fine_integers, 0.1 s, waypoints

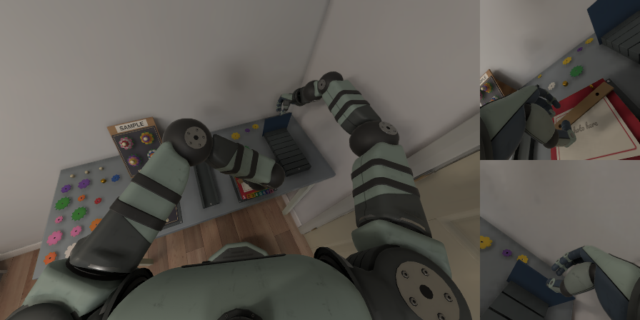R 704 -253 157, 1 21 -98, 99 13 3, 14, tips 13 26 105, 20 52 105, 5 53 105, -8 34 56. L 442 -72 65, 9 -14 -99, -86 -50 0, 16, tips 13 -19 90, 14 -59 91, 5 -36 62, -9 -33 55. Base. Head -6 57. Camera 126 -9 684, 53 -5 -84, -10 -99 0
70356,-25282,15708,-19741,-22510,-2479,1398,1253,2602,10463,1957,5238,10545,541,5284,10500,-828,3398,5564,44169,-7207,6489,26472,-15188,2253,1620,1343,-1907,9009,1393,-5949,9141,524,-3626,6210,-873,-3336,5534,0,0,0,-1006,10017

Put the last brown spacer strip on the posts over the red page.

70812,-25288,14701,-19794,-22508,-2591,1335,1243,2615,10462,1955,5155,10497,541,5232,10451,-807,3349,5539,45361,-9338,6489,26012,-14945,3387,1696,1349,-1943,9005,1403,-5925,9130,525,-3662,6185,-875,-3335,5546,-31,13,3,-1057,9981
